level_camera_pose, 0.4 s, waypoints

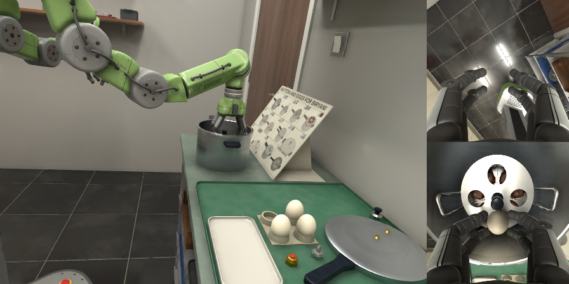R 79 305 917, -1 100 4, 98 0 21, 32, tips 19 -24 146, 18 24 147, -18 24 146, -18 -24 146. L -518 216 1345, 8 98 19, 91 0 -41, 40, tips 18 28 147, 18 -28 146, -18 -28 146, -18 28 146. Base. Camera 409, 3 33 94, 99 -10 0
R520576479499600504598500521032t500500500i500500500m500500500r500500500 L371554586508598519591500459040t500500500i500500500m500500500r500500500 B500500500

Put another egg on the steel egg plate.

R520569479499600504598500521032t500498500i500501500m500501500r500499500
